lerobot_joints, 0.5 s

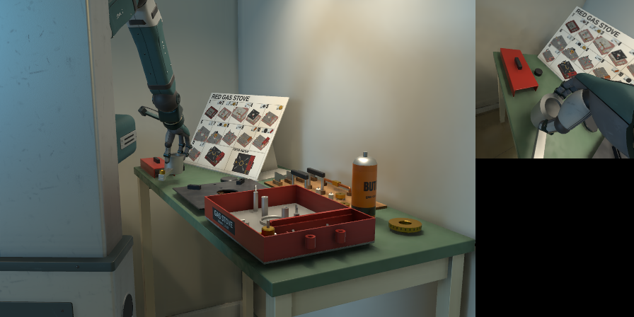R joints 9 54 93 -6 23, 709 -74 85, 12 22 -97, 89 -46 0, 53, tips 15 12 125, 21 79 125, 4 79 125. Torso joints 728. Base. Camera -839 -355 383, 98 5 -19, 5 -100 -1
{"j1.pos": 8.9, "j2.pos": 54.3, "j3.pos": 92.6, "j4.pos": -6.4, "j5.pos": 23.1, "grip.pos": 55, "thumb_x.pos": 15.1, "thumb_y.pos": 11.5, "thumb_z.pos": 124.6, "index_x.pos": 21.1, "index_y.pos": 79.3, "index_z.pos": 125.4, "middle_x.pos": 3.7, "middle_y.pos": 79.0, "middle_z.pos": 125.1, "t1.pos": 728.0, "forward.pos": 0.0, "left.pos": 0.0, "turn_left.pos": 0.0}

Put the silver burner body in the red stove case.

{"j1.pos": 12.8, "j2.pos": 41.7, "j3.pos": 101.3, "j4.pos": -2.0, "j5.pos": 22.8, "grip.pos": 39, "thumb_x.pos": 16.6, "thumb_y.pos": 33.6, "thumb_z.pos": 121.6, "index_x.pos": 20.6, "index_y.pos": 63.7, "index_z.pos": 123.2, "middle_x.pos": 3.9, "middle_y.pos": 72.4, "middle_z.pos": 123.9, "t1.pos": 728.1, "forward.pos": 0.0, "left.pos": 0.0, "turn_left.pos": 0.0}
